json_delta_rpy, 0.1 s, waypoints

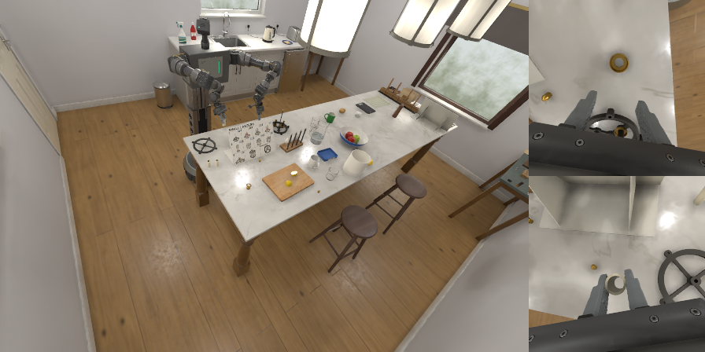R 440 -57 181, 51 13 -85, 25 -97 0, 25. L 449 325 107, 12 11 -99, -81 59 -3, 60. Base. Camera 1758 -919 1303, -44 51 -74, 62 77 16

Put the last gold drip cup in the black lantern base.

{"right": {"position": {"x": 0.1, "y": -0.5, "z": -0.3}, "rotation": {"roll": 0.1, "pitch": -0.1, "yaw": 0.0}, "grip": 0.00}, "left": {"position": {"x": -12.6, "y": -27.3, "z": -23.2}, "rotation": {"roll": 4.4, "pitch": -1.6, "yaw": -10.0}}, "base": {"forward": 0.4, "left": 0.0, "turn_left": 0.0}}
